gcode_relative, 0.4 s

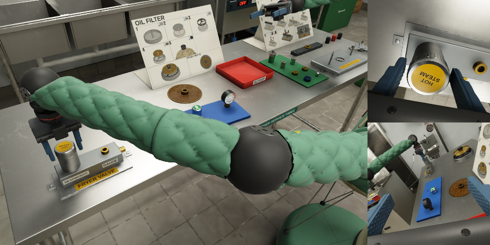R 656 -127 280, 27 96 -7, 91 -28 -31, 110. L 806 785 113, 0 -1 -100, -32 -95 1, 65. Base. Camera 221 1031 657, 46 -63 -63, -80 -59 1

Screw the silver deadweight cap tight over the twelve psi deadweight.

T2 G91 G1 X-0.2 Y0.1 Z-0.4 A0.3 B0.1 C42.2 S65.1
